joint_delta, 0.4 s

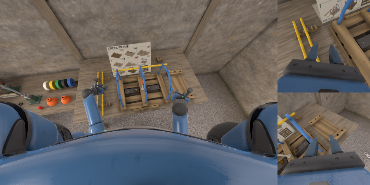R joints 0 -29 140 -25 -63 -151, 409 -299 250, 73 -38 -58, -46 -89 0, 40. L joints 24 -4 103 28 -64 126, 535 313 121, 68 -16 -72, -38 -91 -15, 38. Torso joints 728. Base. Head 0 63. Camera 93 0 874, 45 0 -89, 0 -100 0

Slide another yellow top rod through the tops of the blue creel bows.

R502500500496501503500 L503390529372657811500 B500500500 E499500
